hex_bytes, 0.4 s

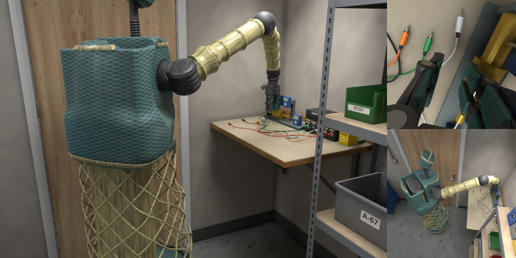R 488 474 2105, 0 100 -1, 90 1 44, 34. Base. Camera 564, 0 28 96, 100 2 0

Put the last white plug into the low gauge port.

A4282C9AD7F6809680B317FA8007F3
